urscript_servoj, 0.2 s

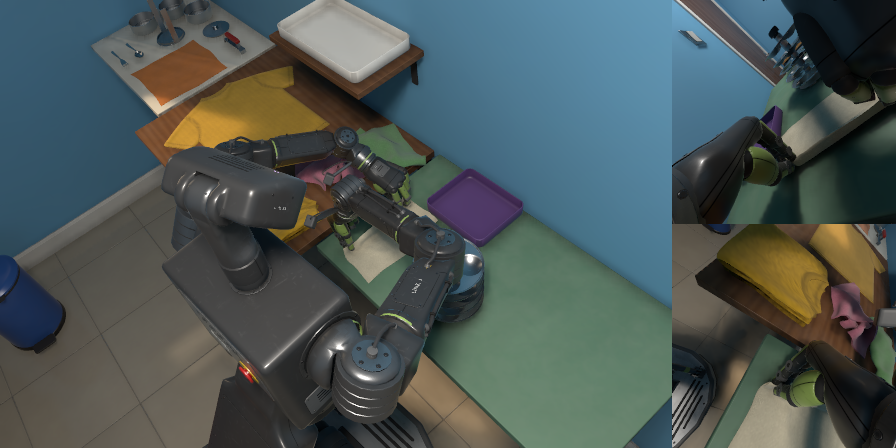R joints 70 -17 -98 68 70 -62 10, 343 222 23, -7 -31 -95, 18 93 -32, 0, tips 15 39 125, 24 48 125, 7 49 126, -10 43 56, -22 42 51. L joints 56 47 -75 67 136 -55 -102, 521 204 24, 17 -33 -93, -3 94 -34, 0, tips 15 -38 125, 24 -48 125, 6 -48 125, -10 -43 56, -22 -42 51. Torso joints 442. Base. Camera -121 -529 1182, 33 55 -77, 72 -67 -18
servoj([1.2152, -0.2913, -1.7112, 1.1866, 1.2206, -1.0897, 0.1688]) # right
rq_move(255) # right
set_thumb([0.015, 0.039, 0.125]) # right
set_index([0.024, 0.048, 0.125]) # right
set_middle([0.007, 0.049, 0.126]) # right
set_ring([-0.010, 0.043, 0.056]) # right
set_little([-0.022, 0.042, 0.051]) # right
servoj([0.9702, 0.8265, -1.3137, 1.1723, 2.3715, -0.9537, -1.7732]) # left
rq_move(255) # left
set_thumb([0.015, -0.038, 0.125]) # left
set_index([0.024, -0.048, 0.125]) # left
set_middle([0.006, -0.048, 0.125]) # left
set_ring([-0.010, -0.043, 0.056]) # left
set_little([-0.022, -0.042, 0.051]) # left
set_torso([0.442])
set_base([0.000, 0.000, 0.0000])

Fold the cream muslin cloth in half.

servoj([1.1910, -0.2884, -1.6814, 1.1891, 1.1857, -1.1133, 0.1621]) # right
rq_move(247) # right
set_thumb([0.015, 0.031, 0.123]) # right
set_index([0.024, 0.064, 0.126]) # right
set_middle([0.007, 0.066, 0.125]) # right
set_ring([-0.010, 0.042, 0.062]) # right
set_little([-0.021, 0.040, 0.056]) # right
servoj([0.9695, 0.8204, -1.3086, 1.1585, 2.3779, -0.9689, -1.7882]) # left
rq_move(245) # left
set_thumb([0.015, -0.031, 0.123]) # left
set_index([0.025, -0.065, 0.126]) # left
set_middle([0.006, -0.065, 0.125]) # left
set_ring([-0.010, -0.042, 0.062]) # left
set_little([-0.021, -0.040, 0.056]) # left
set_base([0.000, 0.000, 0.0002])
